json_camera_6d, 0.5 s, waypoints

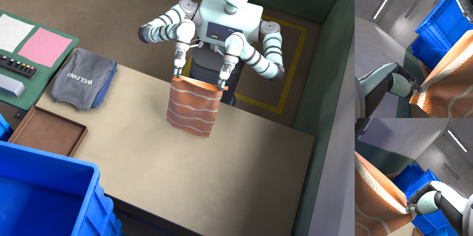R 3 -191 1610, -12 67 73, -26 69 -68, 0, tips 12 32 105, 18 41 105, 3 43 107. L 189 -138 1592, -12 67 73, 26 -69 68, 0, tips 13 -32 104, 18 -41 105, 4 -45 105. Base. Camera 2671, 5 -47 -88
{"right": {"position": [0.003, -0.191, 1.610], "rotation": [0.959, 0.268, -0.091, -0.256, 0.688, -0.679], "gripper": 0.000, "thumb": [0.012, 0.032, 0.105], "index": [0.018, 0.041, 0.105], "middle": [0.003, 0.043, 0.107]}, "left": {"position": [0.189, -0.138, 1.592], "rotation": [-0.959, -0.268, 0.094, 0.259, -0.690, 0.675], "gripper": 0.000, "thumb": [0.013, -0.032, 0.104], "index": [0.018, -0.041, 0.105], "middle": [0.004, -0.045, 0.105]}, "base": [0.000, 0.000, 0.000]}

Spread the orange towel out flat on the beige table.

{"right": {"position": [0.003, -0.191, 1.610], "rotation": [0.961, 0.261, -0.087, -0.249, 0.693, -0.676], "gripper": 0.000, "thumb": [0.017, 0.064, 0.088], "index": [0.016, 0.024, 0.096], "middle": [0.005, 0.029, 0.099]}, "left": {"position": [0.190, -0.138, 1.592], "rotation": [-0.958, -0.271, 0.095, 0.262, -0.689, 0.676], "gripper": 0.000, "thumb": [0.017, -0.061, 0.089], "index": [0.016, -0.022, 0.095], "middle": [0.004, -0.036, 0.101]}, "base": [0.005, -0.001, -0.073]}
